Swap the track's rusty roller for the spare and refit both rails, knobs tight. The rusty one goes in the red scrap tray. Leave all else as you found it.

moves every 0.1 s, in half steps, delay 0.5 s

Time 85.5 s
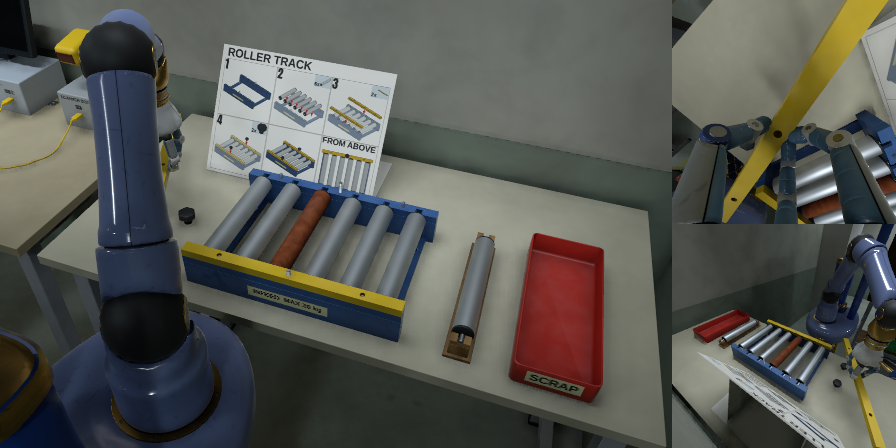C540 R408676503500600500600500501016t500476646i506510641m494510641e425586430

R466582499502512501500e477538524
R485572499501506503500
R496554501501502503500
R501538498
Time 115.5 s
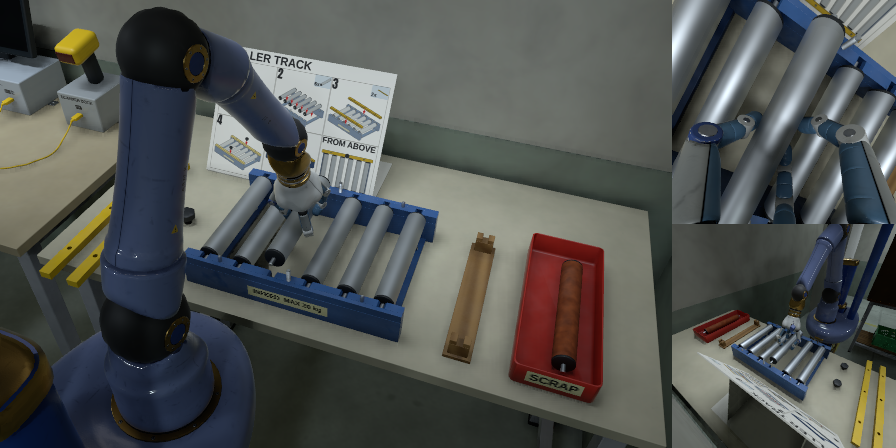C540 R488685471512594533594500466039t500464647i521513645m481512644e453569400

R501534503
R498532499
R499528497502500501500
R499526497
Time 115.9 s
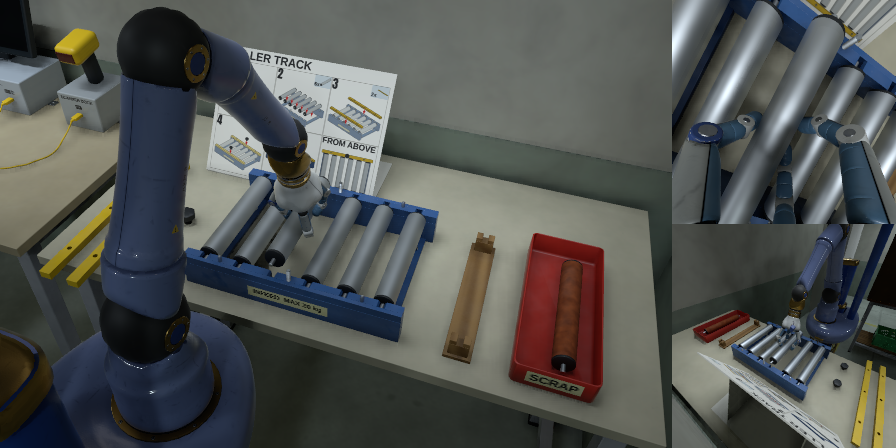C540 R488686471512593534594500466039t500464647i521513645m481512644e454569401

R500514500
hold
hold
R500504500t500517495i497495499m503494498
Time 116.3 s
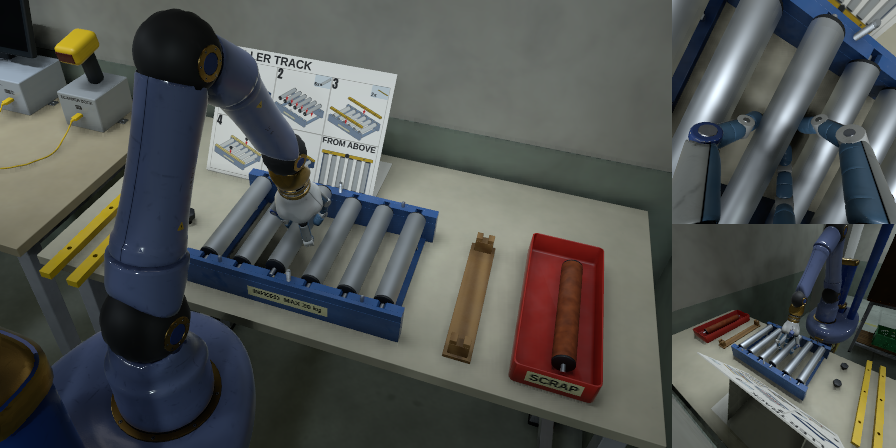C540 R489694472513593535593500464039t500464647i521513645m481512644e457572406

Rt500506499i500497500m500497500
Rt500499500i501500500m499500500
Rt500498500m498500500
Rt500498500i502500500m498501500
Rt500498500i503500500m497501500
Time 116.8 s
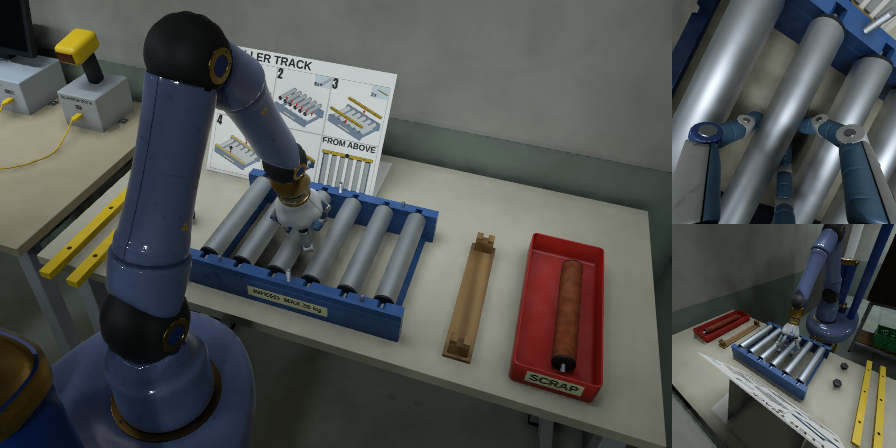C540 R489695472513593535593500464039t500465647i521514645m481512644e458572407

Rt500495500i508503501m493504501
Rt500492499i515506501m486507501
Rt500495499i514506501m487507501
Rt500499499i509504501m490505501
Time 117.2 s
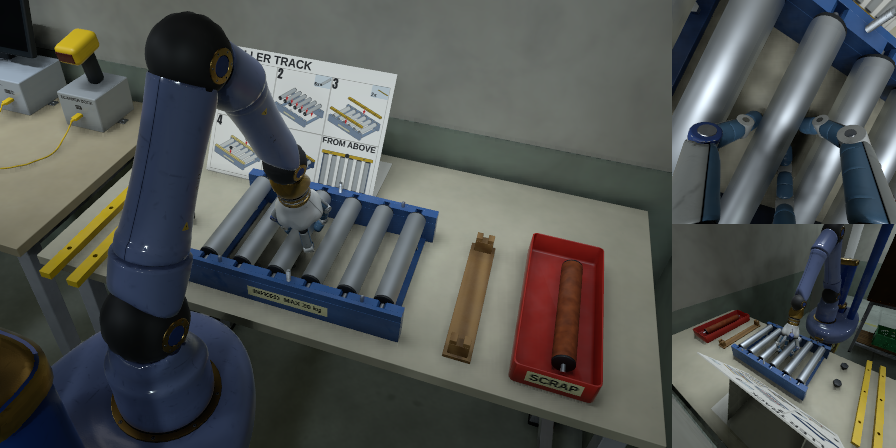C540 R489696472513593535593500464042t500463647i521515645m480513645e458573407

Rt500502500i503502501
R500488500
R500468500t500500501m500500501
R496442501501500498500t500505500i496497500m504497500
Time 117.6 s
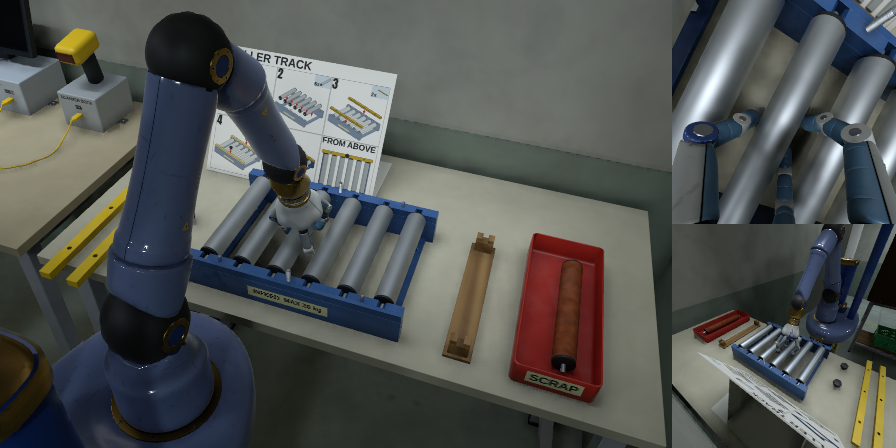C540 R489696472513593535593500465063t500456647i533519646m469518646e458573407

R489420502
R467414510501500496500t500506500i496497500m504497500
R442424516503498497500t500505500i495498500m503498500
R418446523504498501500t500503499i496498499m503498499
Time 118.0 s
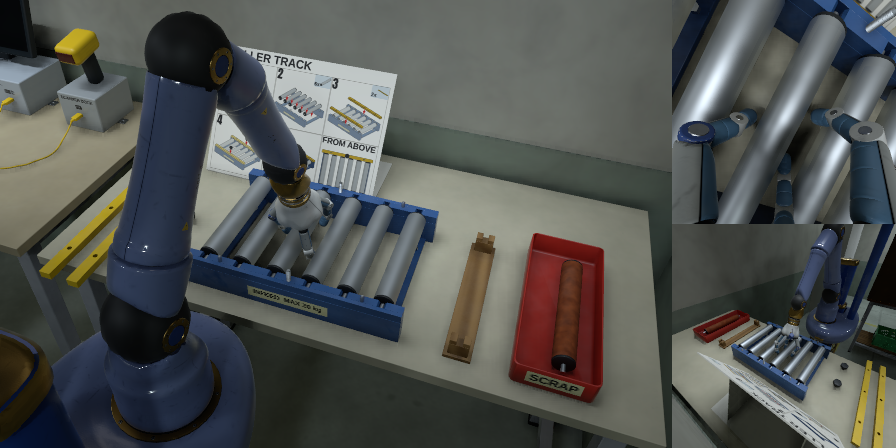C540 R489694472513593535593500464068t500458647i537521647m465521646e457571405

R406468527504498506500t500508498i490494497m510494497
R399484529506496508500t500502499i497498499m503499499
R396494528505496510500t500507499i492496498m508496498
R396498528504496512500t500497501i504502502m496503502
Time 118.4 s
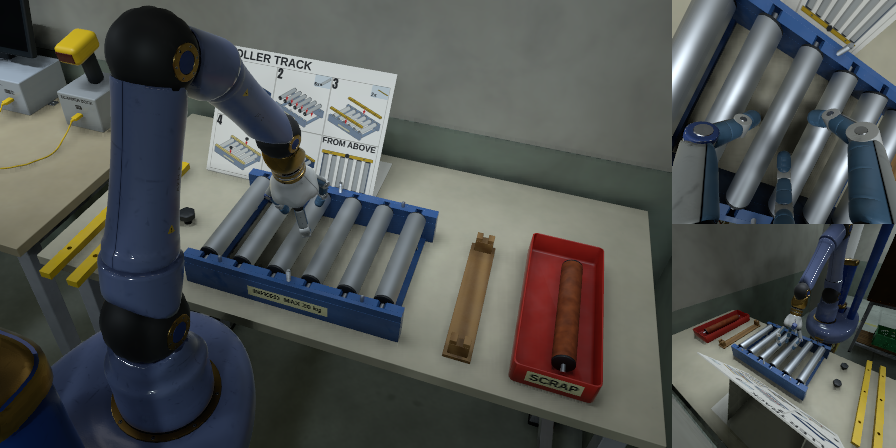C540 R484678473514592536594499465058t500463647i533519647m468518647e447567395

R397500529502496513500
R396500528502496513500i505503502
R396500528502496513500
R397500529502496511500
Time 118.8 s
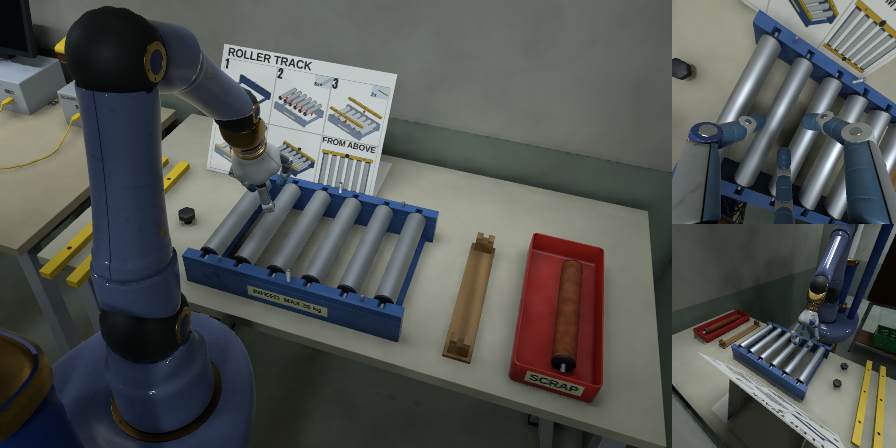C540 R461672479509591540594505467044t500469645i526515645m475515645e442566391

R397500529501496511500
R396504528497496509500e487512538
R397510529489496509500
R399520529479496506500
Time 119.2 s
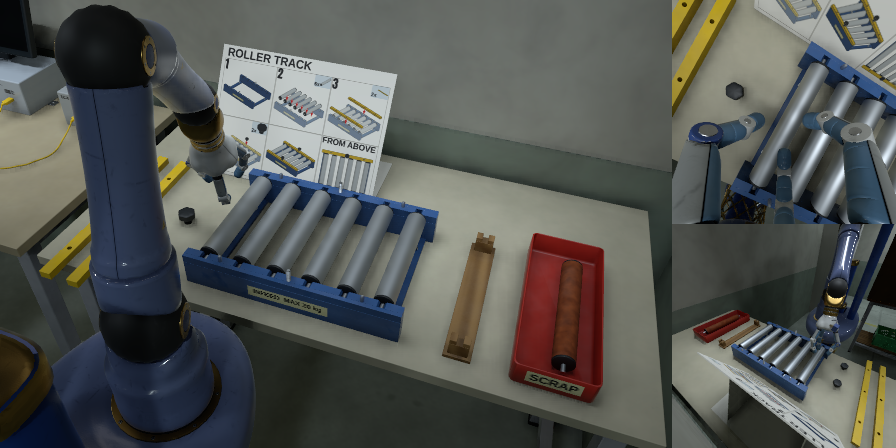C540 R439672485500591541594513469051t500466646i529517647m471517647e439566395

R401532530472496501500
R413550527467498497500
R428566524465498492500
R448572516467498491500
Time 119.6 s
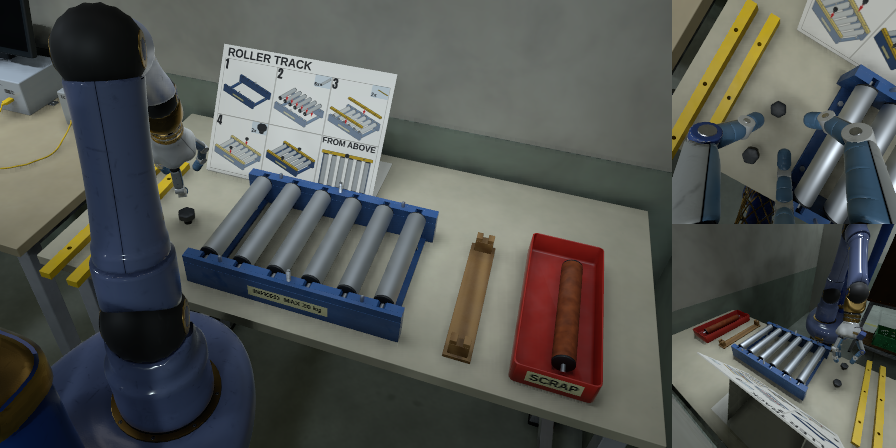C540 R417673491494592538594518471052t500466646i529517647m471517647e436569403

R469570511473500493500
R488556504483500494500
R497540501491500497500
R500522500
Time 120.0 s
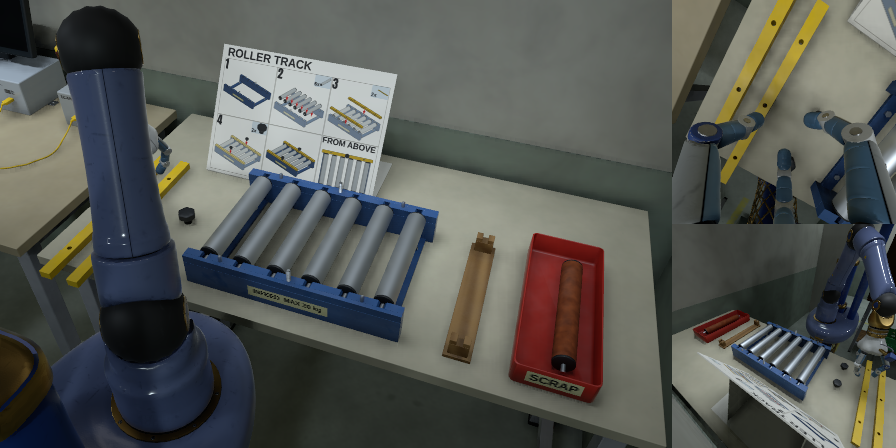C540 R401681496494598519595511469052t500466646i529517647m471517647e427579422

hold
hold
hold
hold
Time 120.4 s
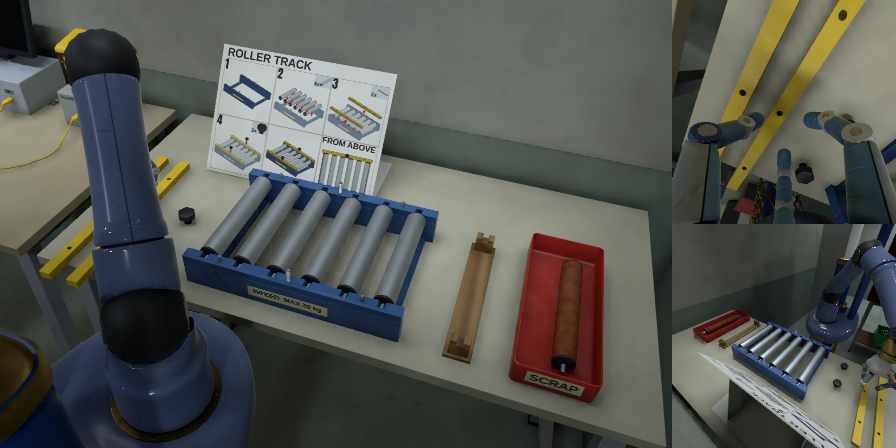C540 R395694497500600501595500469052t500466646i529517647m471517647e422590433

R500514500
R501526498500502500500
R501536498
R501536498500502500500t500502500i497498500m502498500
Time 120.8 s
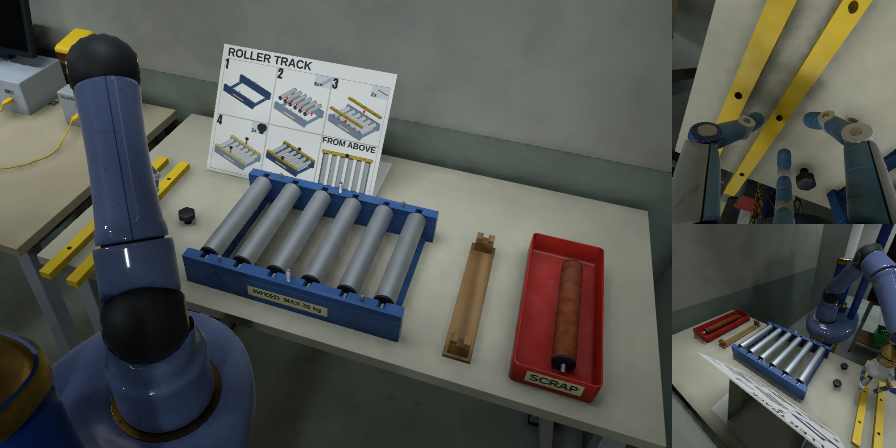C540 R395696497500600500595500469052t500466646i529517647m471517647e422591434

R500532500t500508500i492495500m507495500
R500522500t500511500i489494500m510494500
R500510500t500511500i489494500m511494500
Rt500503500i498499499m502499499
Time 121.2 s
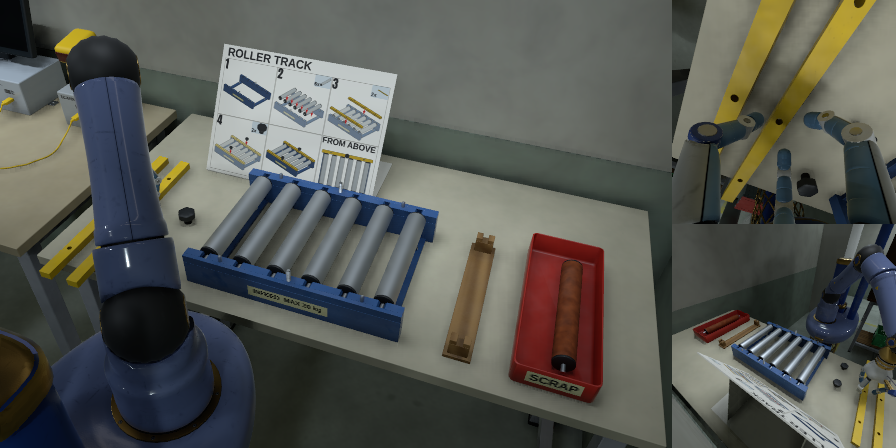C540 R395701497500600500595500468052t500466646i529517647m471517647e421592436

Rt500505497i493495496m507496496
Rt500513493i483489490m516490490
Rt500521489i475484483m524485484
Ri480485486m519486487
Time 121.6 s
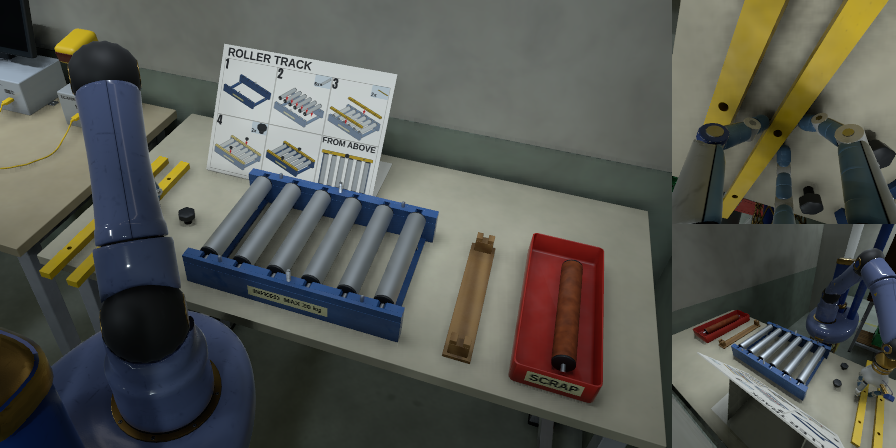C540 R395705497500600500595500467032t500475647i520512647m480512647e420595437

Rt500523489i487485491m512486492
Ri494485495m505486496
R500496500m505485495
R500482500i495483493m504484494
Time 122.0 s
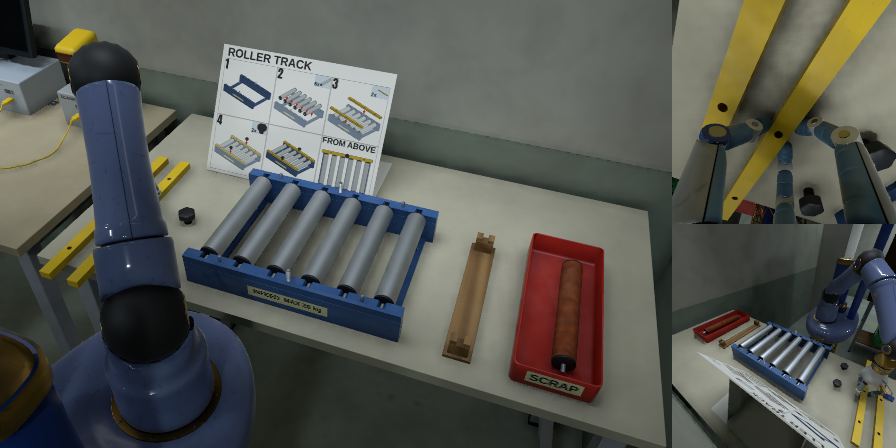C540 R395706497500600500595500468017t500476645i508510641m492510641e420595437

R500464500
R503442497500502500500i496483493m504483494
R511422493500506500500i497483493m503483494
R525412483500514500500m502483494
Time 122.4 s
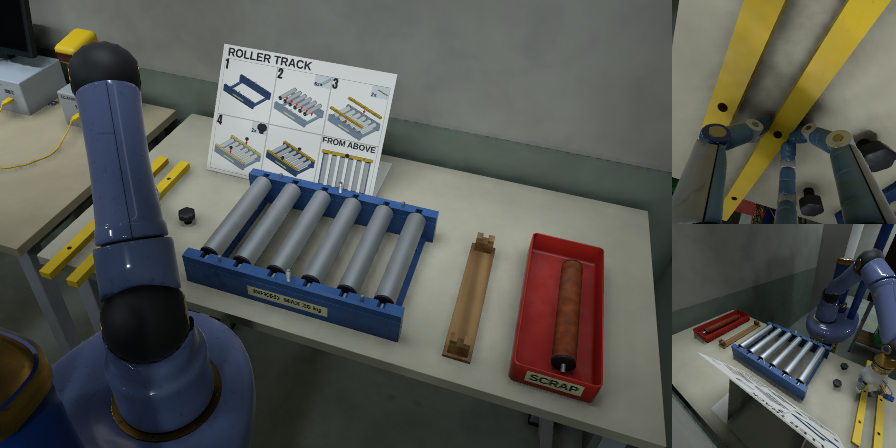C540 R395705497500600500595500468016t500476646i506510642m493510642e420595437

R542412470500522500500t500524488i498482494m501483495e533446448
R561426457498530499500
R575442447498538499500i500482494m500483495
R581460441498544499500
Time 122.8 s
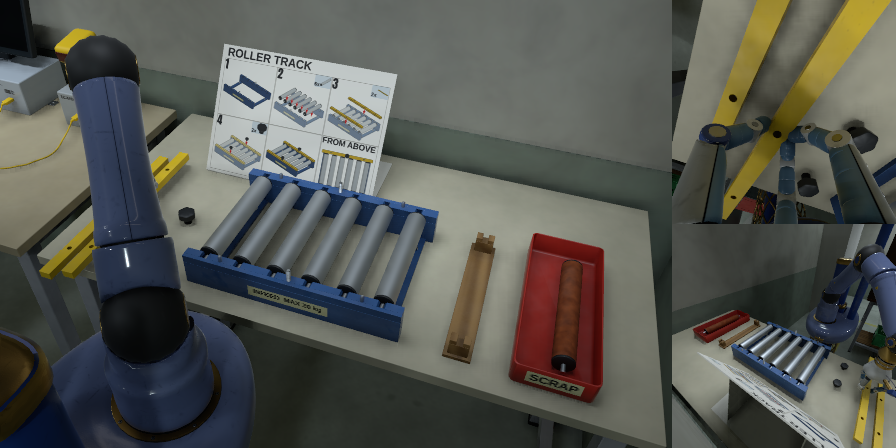C540 R396695496500600500594500466016t500475646i507509642m493509642e422589433

R587472437498546499500t500525487i501482495m499482495
R589484435498548499500
R590492433499548497500i502482495m498483496
R590496433499548497500
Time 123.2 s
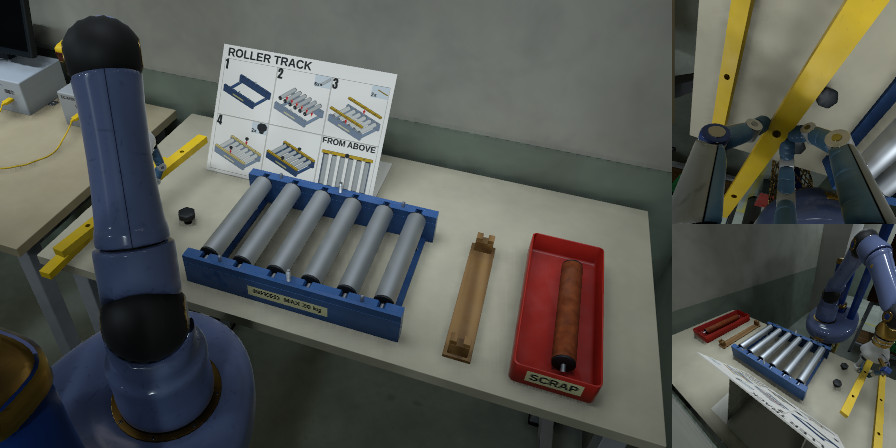C540 R407680488500600501585501448016t500475646i507509642m492509642e429578420

R590498433498548499500
R592500434498548499500
R589500435498548499500
R590498433498548499500
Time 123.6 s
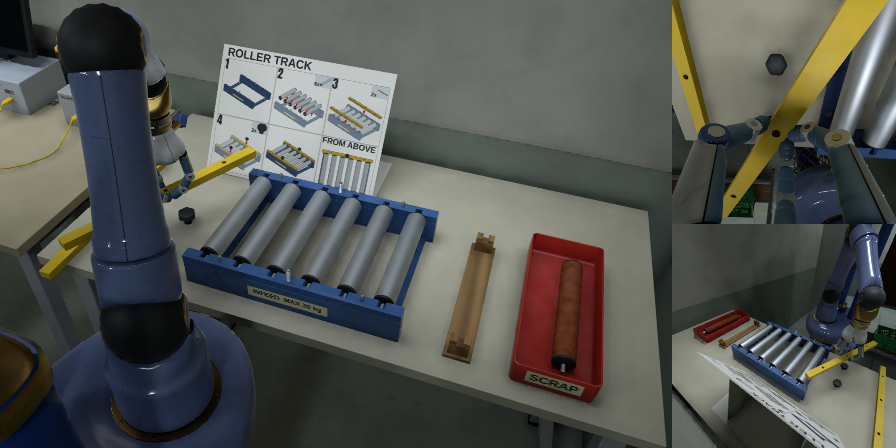C540 R425676475500600501563501422016t500474646i507508642m492508642e435570407

R590498433499548497500
R590498433499548497500t500527486i502483496
R588500435498546499500
R587500437498546499500
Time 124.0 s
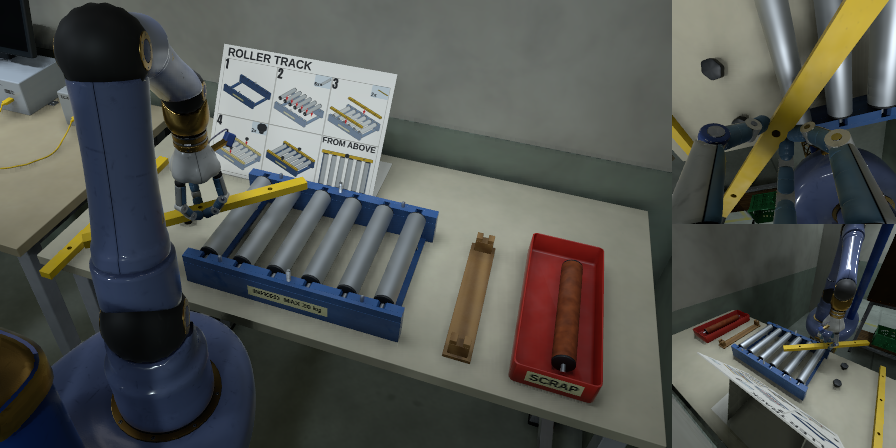C540 R446676460499600501529501404016t500474646i507508642m492508642e439566395

R584502438499544497500
R576506445499540497500
R562510455499532497500
R542514470498522499500
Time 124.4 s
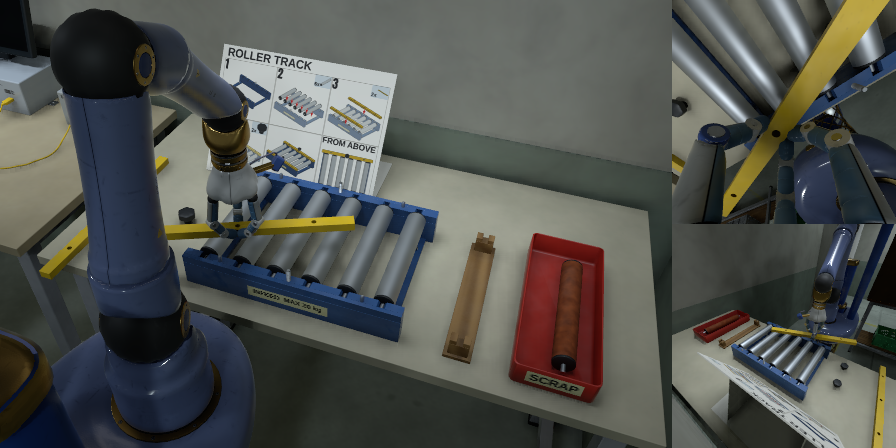C540 R462676448499600501500501400016t500474646i507508642m492508642e442565386

R525516481498512499500
R511512491499506497500
hold
hold
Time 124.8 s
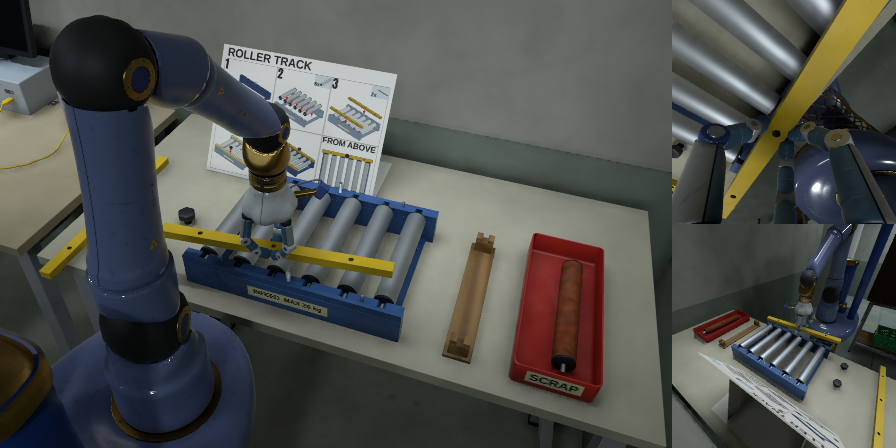C540 R477677437500600501472501404016t500474646i507508642m492508642e444564382

hold
hold
R501508498499500502500
R501518498
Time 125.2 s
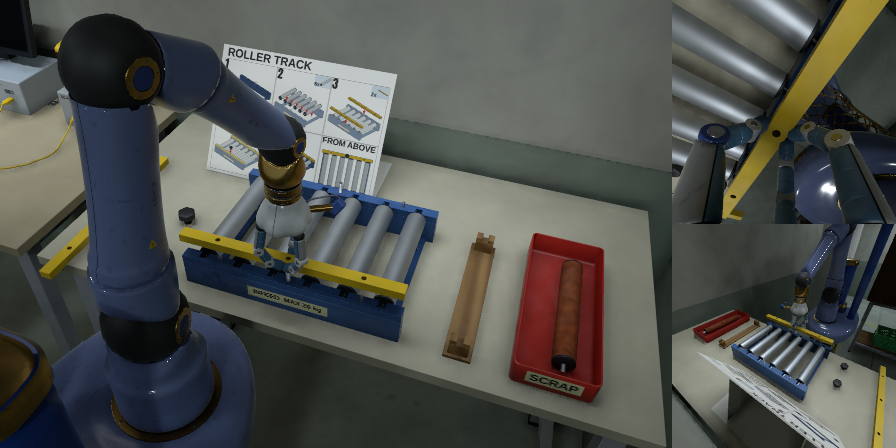C540 R481679434500600500466500406016t500474646i507508642m492508642e445564383

R501520498
R500516500502500501500
R498510499
R500504500
hold
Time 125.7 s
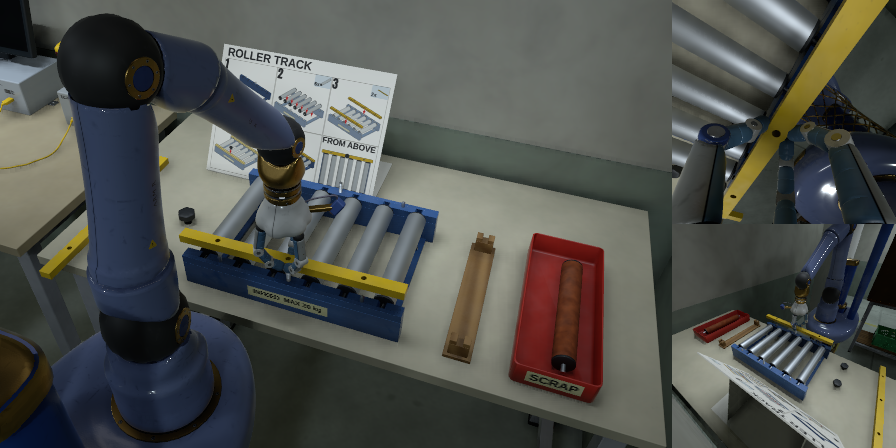C540 R481681434500600500466500406016t500474646i507508642m492508642e445565385

hold
R500510500
R500522500
R500528500
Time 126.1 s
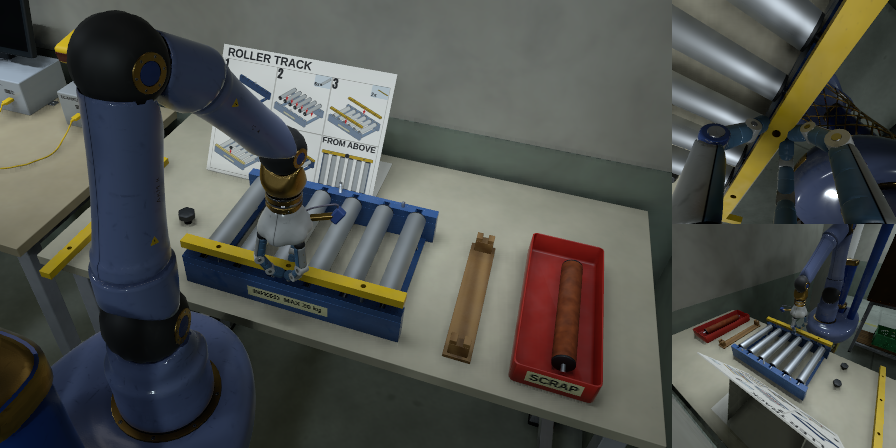C540 R481684434499600500466500406016t500474646i507508642m492508642e446565387

R500524500
hold
R500504500
hold
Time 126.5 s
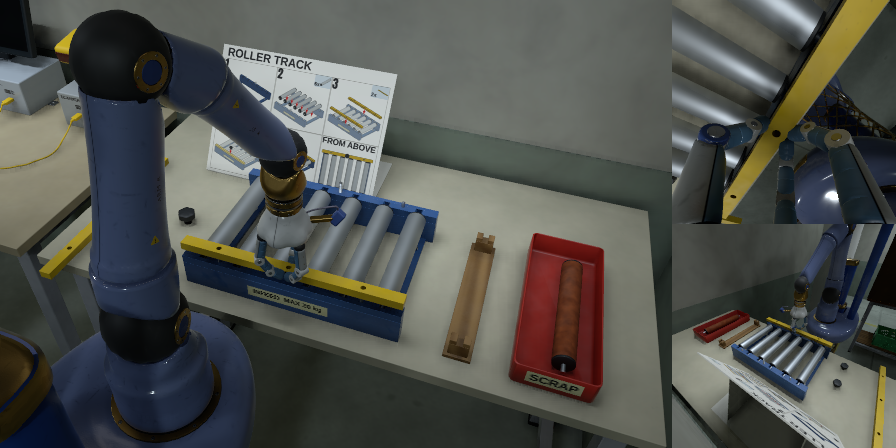C540 R481686434499600500466500406016t500474646i507508642m492508642e446565389

hold
Rt500514494i500492498m500493498
R500500500t500501500i499500500m501500500
Rt500499500i501500500m499500500
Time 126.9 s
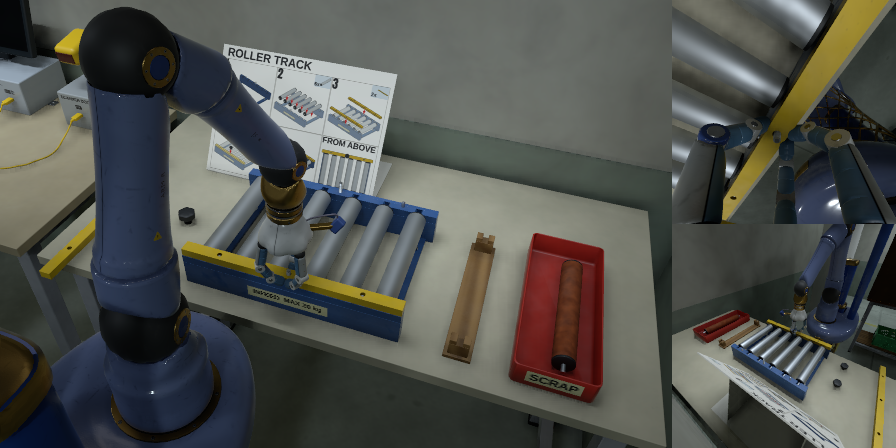C540 R481689434499600501466501406016t500475646i507508642m492508642e447566392

Rt500498500i502500500m498500500
Rt500498500i503500500m497500500
Rt500498499i504501500m496501500
Rt500494500i515505502m486505502
Rt500494500i519506503m481506503
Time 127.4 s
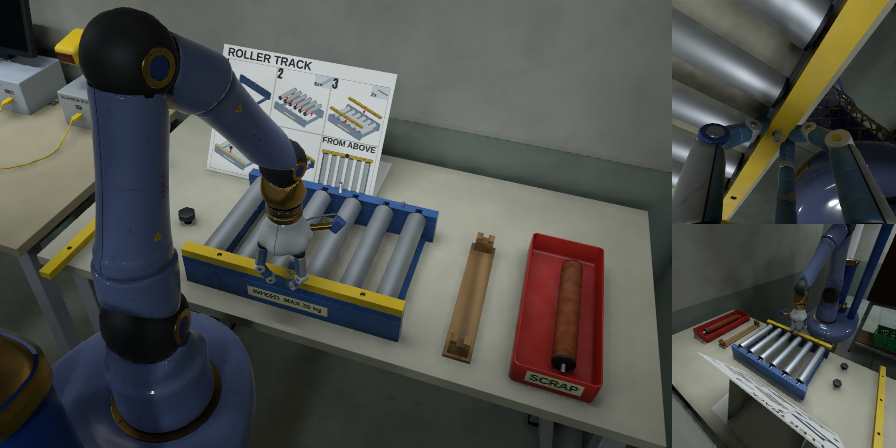C540 R481689434499600501466501406018t500473646i507510643m492510643e447566391

Rt500496501i515505504m486505504
Rt500500501
R500496500t500503500i502501501m498501501
R500478500t500503500
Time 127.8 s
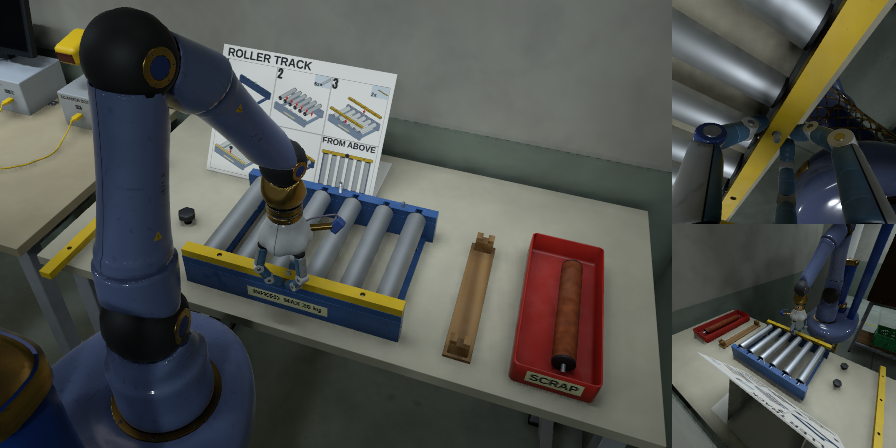C540 R481689434499600501466500406026t500470646i512511643m488511643e447566392

R497456501501498498500t500499500i503501500m497501500
R484434509509490492500
R465424522519480487500
R438440538529472484500
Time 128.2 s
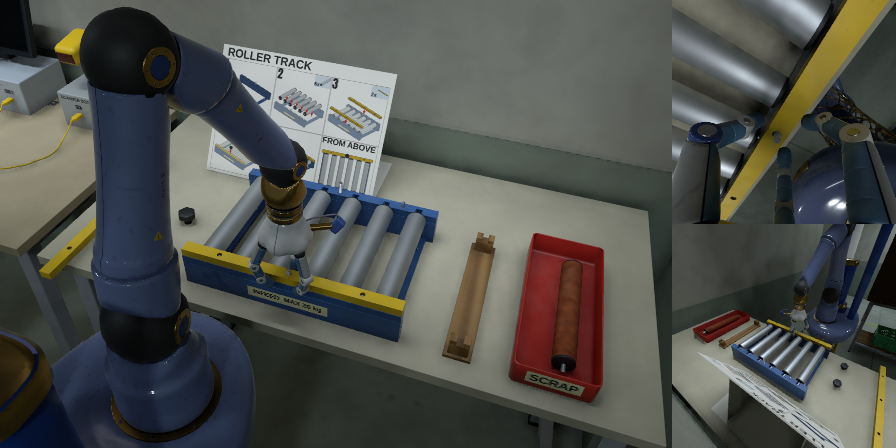C540 R481688434499600500466500406047t500468646i526516646m474516646e447566392

R419466551533464484500
R407488562530460487500
R405498563523460493500
R405502563518460498500
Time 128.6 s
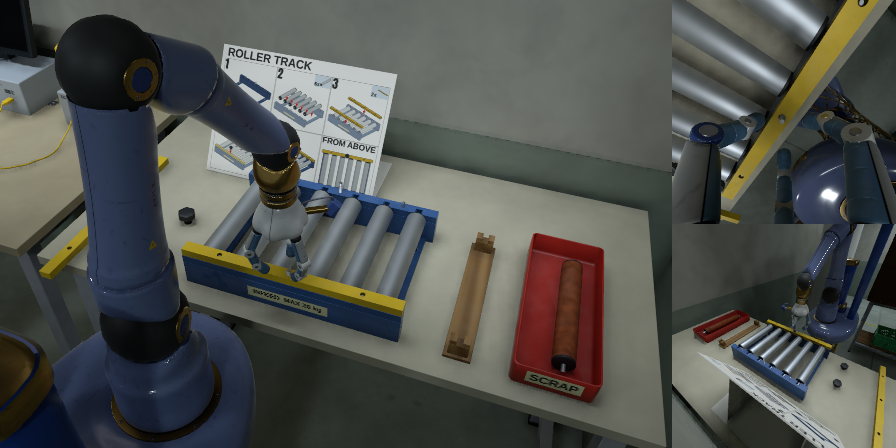C540 R476675437505599510476511404051t500466646i529517646m471517646e443564376

R405502563511458499500
R405502563506458500500
R404502567506460500500
R404502567506460500500
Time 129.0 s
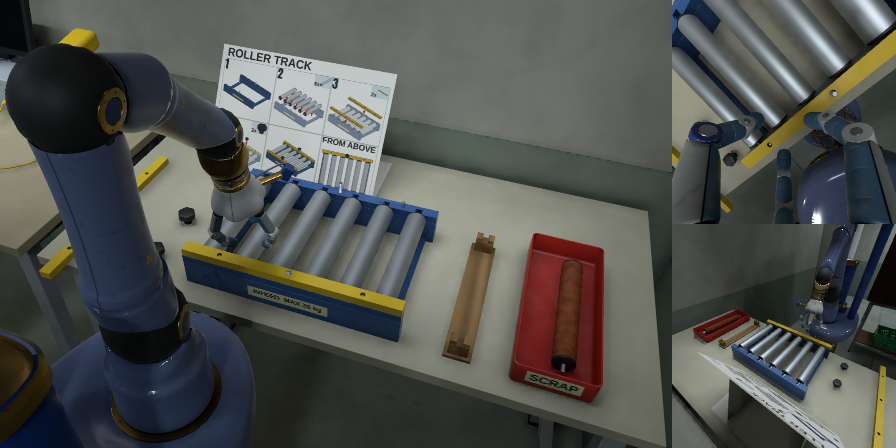C540 R457672450508595531504530405052t500466646i529517646m471517646e440564366

R404502565506460500500
R404502565507460498500
R406502565508460496500
R404502567508460496500
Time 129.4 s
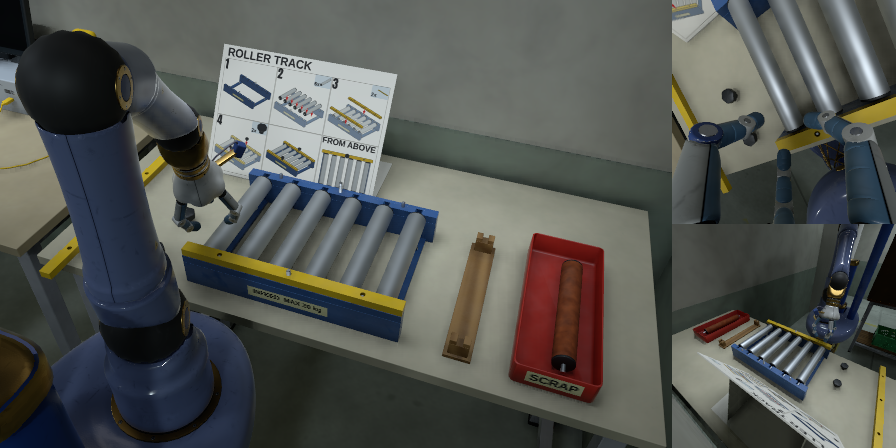C540 R437672464500593537532535412052t500466646i529517646m471517646e440564375

R404504565506460496500
R404508565502460494500
R406512565497460490500
R407524568487462487500
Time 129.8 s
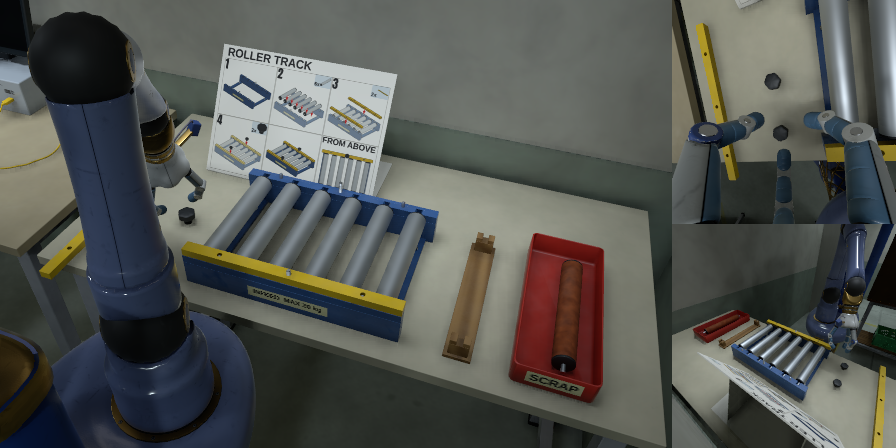C540 R420672475493592539553536424052t500466646i529517646m471517646e437565388

R411538565478462484500
R421558560468464483500
R435572548466468482500
R457578532470476483500
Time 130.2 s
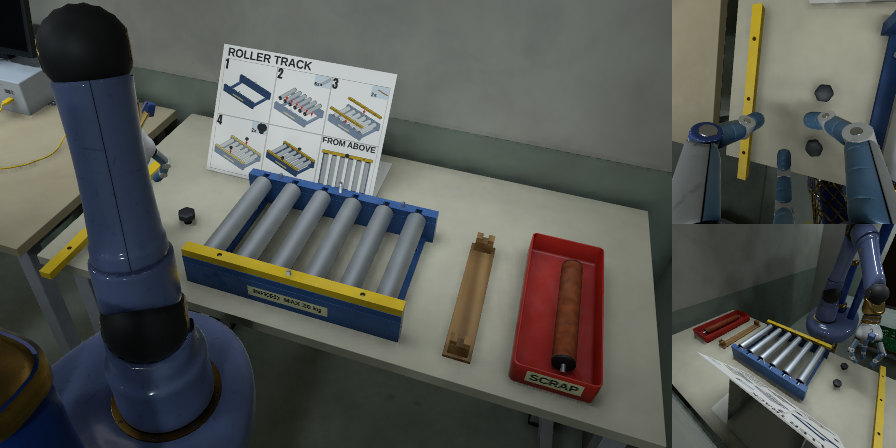C540 R400673489488592537574533442052t500466646i529517646m471517646e431569403

R475572517475482487500
R489556507484488492500
R497538503493494496500
R500518500498498499500
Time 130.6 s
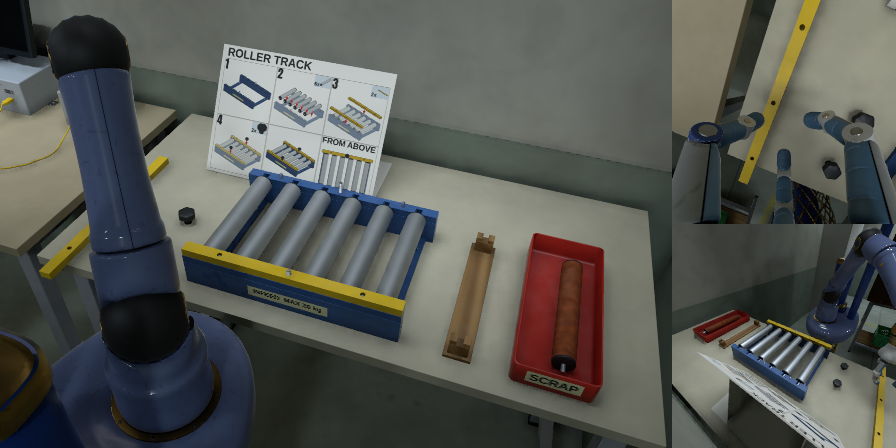C540 R383683500494599514590512458052t500466646i529517646m471517646e421585427

hold
hold
hold
hold
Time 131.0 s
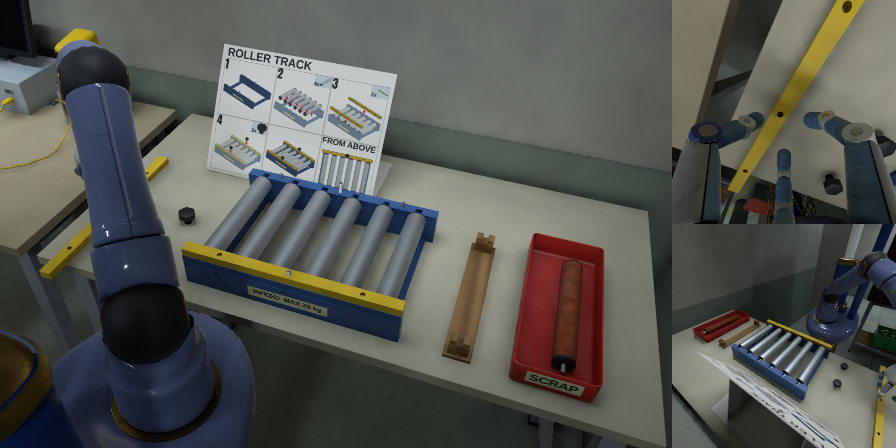C540 R380696502501600500594499467052t500466646i529517646m471517646e415598438

R502512501
R502526501
R500536500
R500536500t500502500i498499500m502499500
R501530498t500508500i493496500m507496500
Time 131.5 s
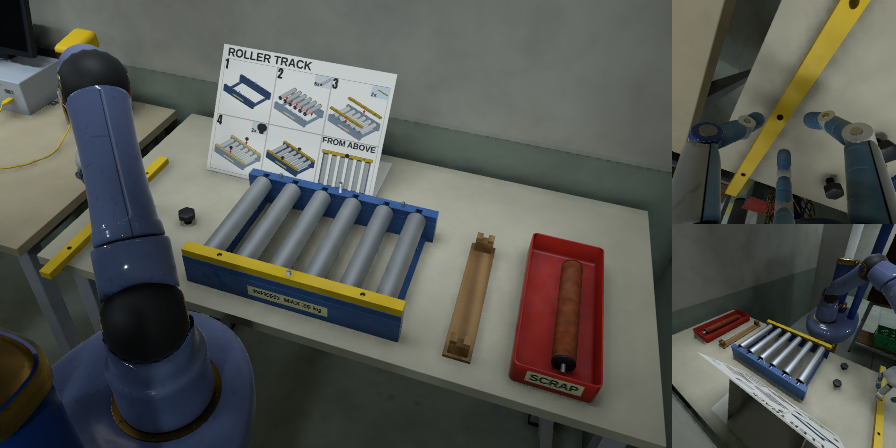C540 R380696502500600500594500467052t500466646i529517646m471517646e415598439

R501522498t500512500i490494500m510494500
R500510500t500512500i490494500m510494500
Rt500505500i495497500m504497500
Rt500506497i492495496m508495496
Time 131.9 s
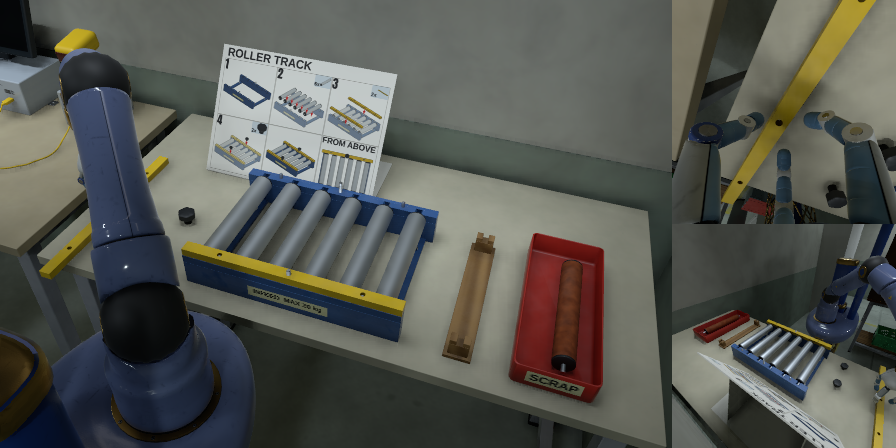C540 R380702502500600500594500467052t500466646i529517646m471517646e415601440

Rt500514492i482489489m517489489
Rt500520489i476485484m524485484
Ri482486488m518486488
Rt500524488i488486492m512486492
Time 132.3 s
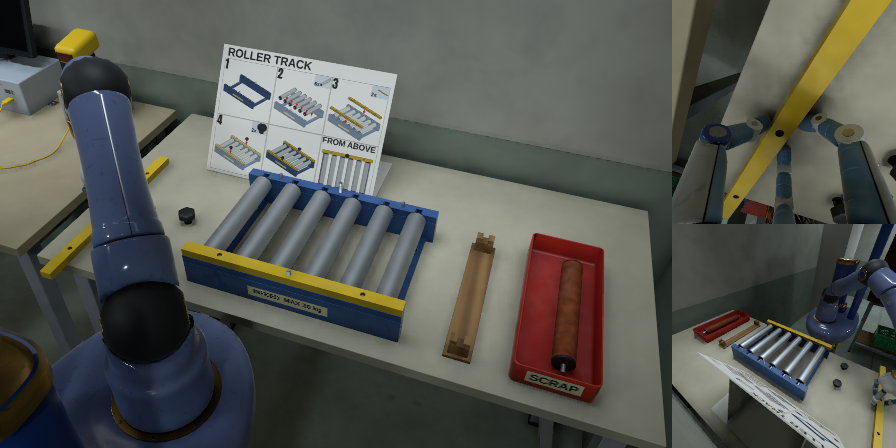C540 R380705502500600500594500467033t500476647i521513647m479513647e414602441

Rt500523489i495485495m505485495
R501498498i495484495
R500482500i496484494m504484494
R502462501
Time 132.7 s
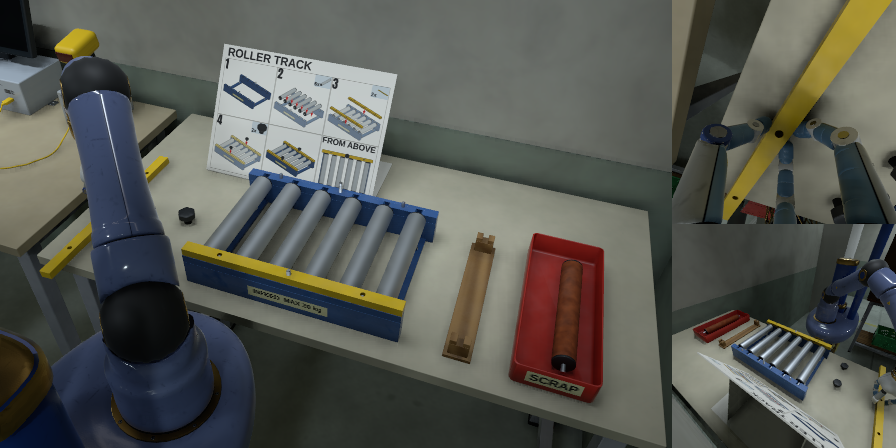C540 R380706502500600500594500467018t500476646i508511641m491511641e414602441

R506436500500498500500i497483494m503483494
R515418501500494500500
R535408501500486500500t500524488i499483495m501483495
R561410502500478500500
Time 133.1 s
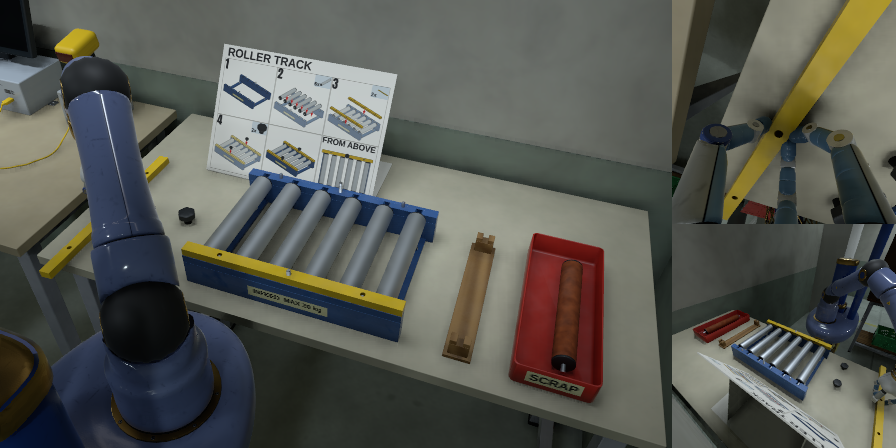C540 R380705502500600500594500467016t500476646i507510641m493510641e414602441

R584426501500470500500i500482495m500482495e560458478
R599446502498466499500
R609464503498462499500t500525487i502482496m499482495
R613476502498460499500
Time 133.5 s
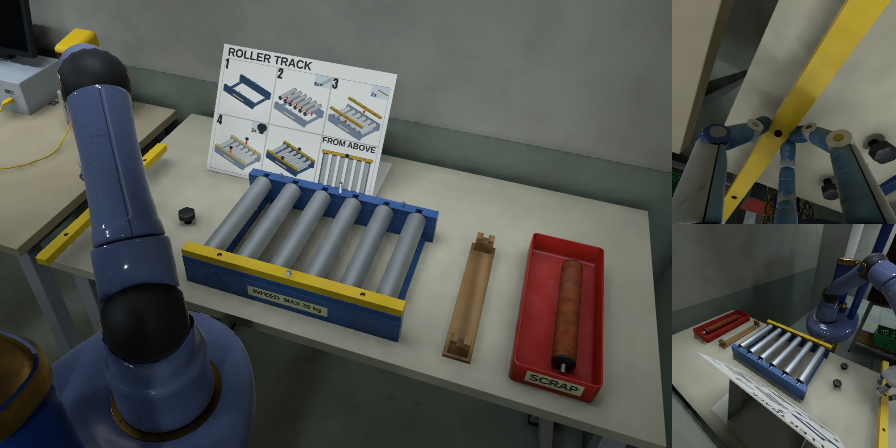C540 R382692502500600500595500470016t500475646i507509641m493509641e418594436

R616488501498460499500t500526487i503482496m498482496
R616494501500458500500
R614498501500458500500
R616498501500460500500
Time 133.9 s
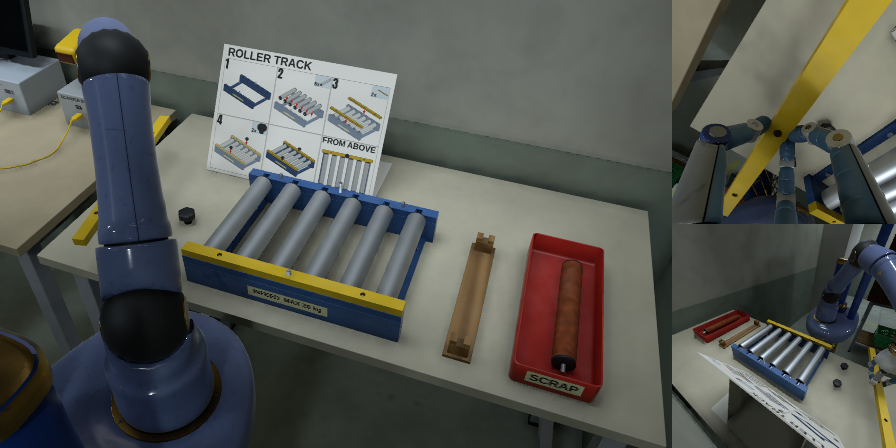C540 R400678503500600500600500491016t500475646i507509641m492509642e431586432

R618498502500460500500
R616498501498458499500
R616498501498458499500
R615500503500460500500
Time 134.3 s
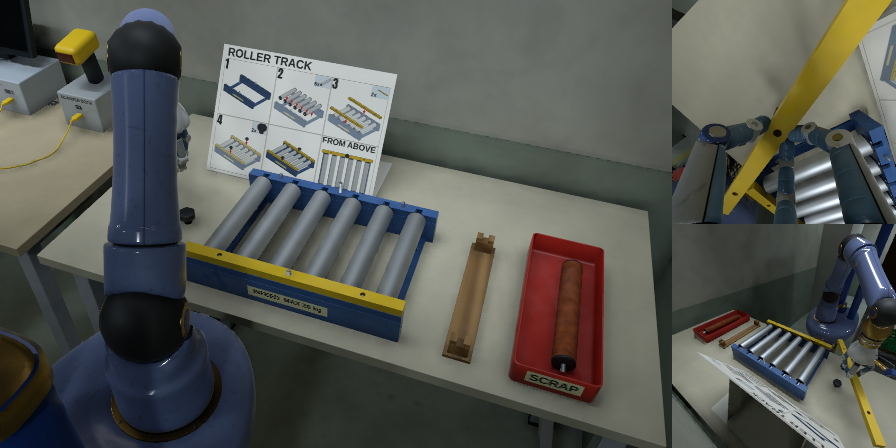C540 R424676503500600500598500521016t500475646i507509642m492509642e442583429

R615500503500460500500
R614500501500458500500t500527486i504482497e561518500
R616498501500458500500
R616498501500460500500
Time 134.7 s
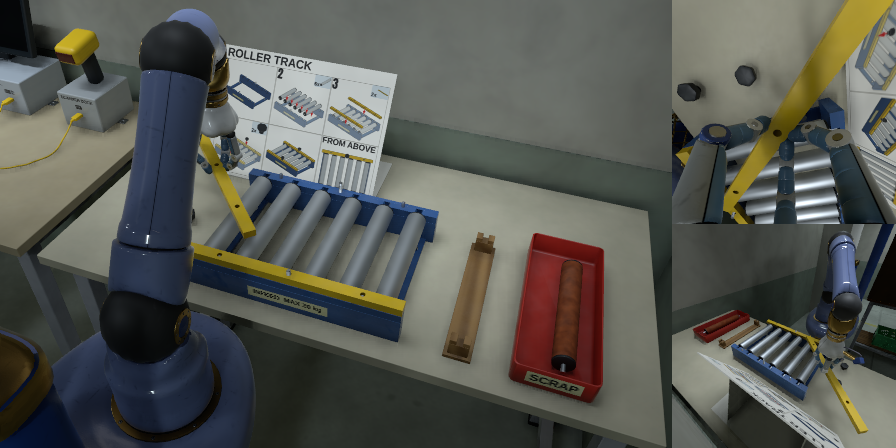C540 R452676503500600500585500552016t500475646i507509642m492509642e453584428

R613500502500460500500
R609502501500460500500
R599504502502466501500t500524489i486488488m513489489
R582508502503472499500
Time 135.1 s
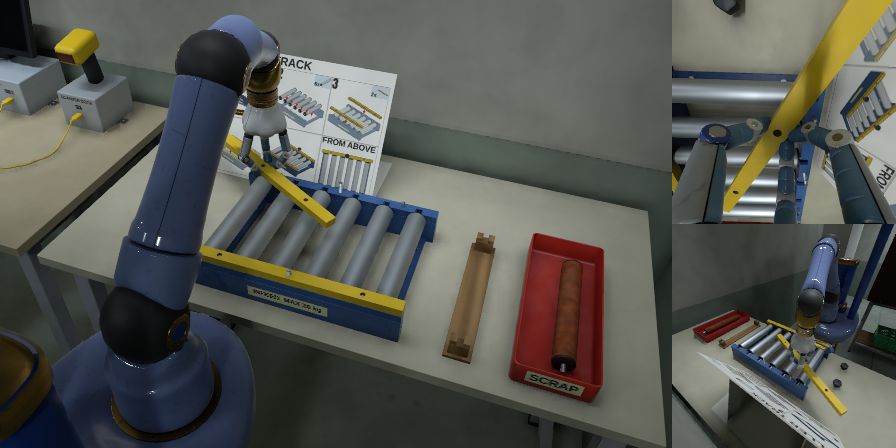C540 R476676504500600500566500575017t500475646i508509642m492509642e466588428

R555514500501480498500
R532516500501488498500i489487490m511487490
R513510500
hold
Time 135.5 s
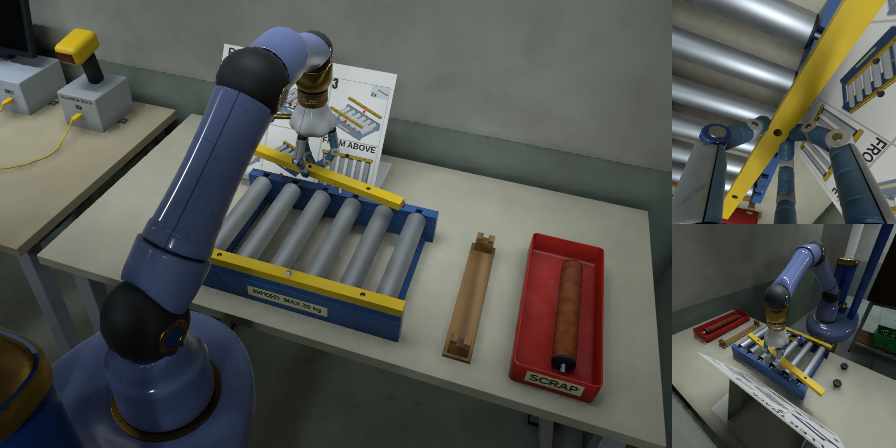C540 R496676504499600500546501589017t500475646i508509643m492509642e476595429

R500498500
hold
hold
hold
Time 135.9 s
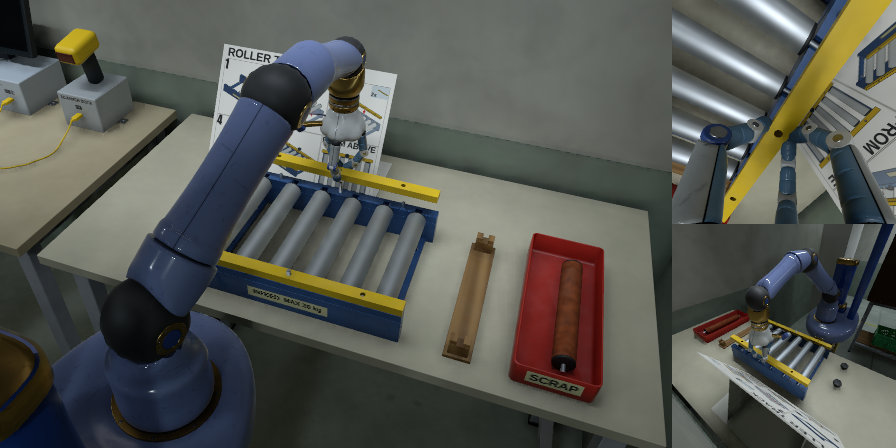C540 R507679504500600500534500594016t500476646i506510642m494510641e480598430

R499506497499498502500
R499516497499496502500
R499520497i490485490m510486491
R501514498
R501506498
R500502500
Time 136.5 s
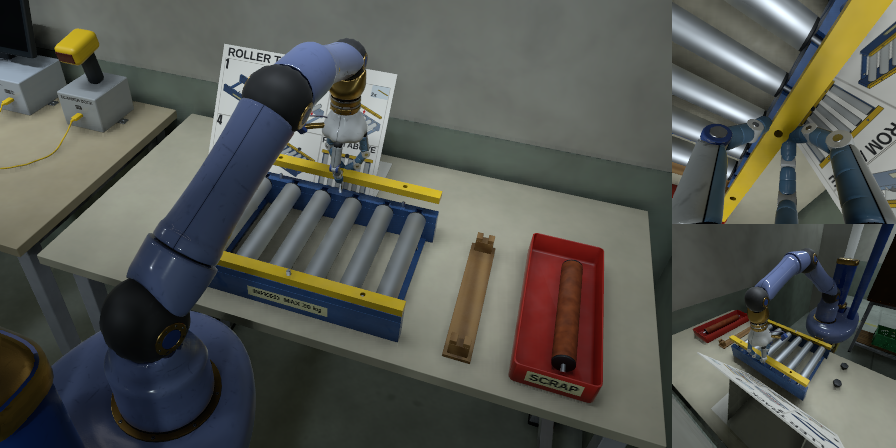C540 R507679504500600500534500594016t500476646i506510642m494510641e480599430

hold
hold
R500510500
R500522500
